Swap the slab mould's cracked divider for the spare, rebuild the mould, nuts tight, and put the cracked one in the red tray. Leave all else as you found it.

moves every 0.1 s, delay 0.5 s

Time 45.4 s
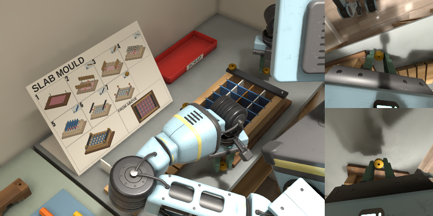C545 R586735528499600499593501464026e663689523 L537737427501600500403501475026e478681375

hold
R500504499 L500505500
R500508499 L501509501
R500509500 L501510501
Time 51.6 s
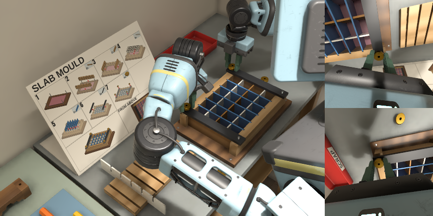C545 R554724523499600499578500437026e631682519 L514724477500600501410501456026e490680403

R500500500500445500500e500501500 L499500500499445500500e502492499
R500500500500446501500 L499500499499446499500
R500500500499449501500 L500500499499449499500
R500500500499468500500 L500500499499468500500
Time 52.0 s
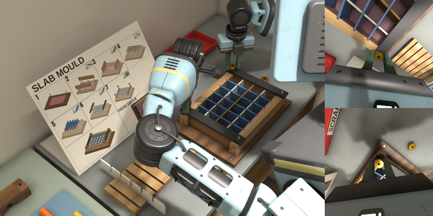C545 R554724523499600499597501525026e631683519 L514724477501600501482501402026e491677403

R500500500500488500500 L500500499499488500500
hold
hold
R500500500500500500510 L500500499499501500510
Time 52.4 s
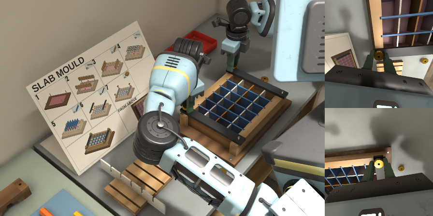C545 R554724523499600499547501588026e631684519 L514724477501600502560501420026e491674402

R500500500500500500507 L500500499499501500507
hold
hold
R500500500500504500500 L500500500500503500500
